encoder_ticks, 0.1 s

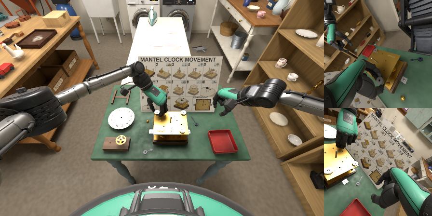R joints 47 76 -68 121 50 -46 36, 430 -240 1034, 1 1 -100, 94 34 1, 17, tips 15 24 124, 15 69 125, 6 44 74, -9 40 66, -22 39 59. L joints 63 20 -79 61 105 -74 -87, 467 23 968, 0 0 -100, 48 88 0, 21, tips 15 -28 124, 24 -65 125, 6 -62 126, -10 -40 66, -21 -39 59. Torso joints 436. Base. Head 0 52. Camera 79 0 1489, 62 0 -79, 0 -100 0
2583,2914,1278,3430,2617,1529,2456,17,15,24,124,15,69,125,6,44,74,-9,40,66,-22,39,59,2769,2278,1147,2740,3243,1208,1054,21,15,-28,124,24,-65,125,6,-62,126,-10,-40,66,-21,-39,59,436,0,0,2048,2049,2634

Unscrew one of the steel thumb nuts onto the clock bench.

2583,2913,1278,3431,2615,1527,2458,17,15,24,124,15,69,125,6,44,74,-10,40,65,-21,39,59,2768,2280,1147,2743,3242,1207,1056,18,15,-28,124,24,-60,126,6,-61,125,-10,-40,66,-21,-39,59,436,0,0,2048,2048,2634
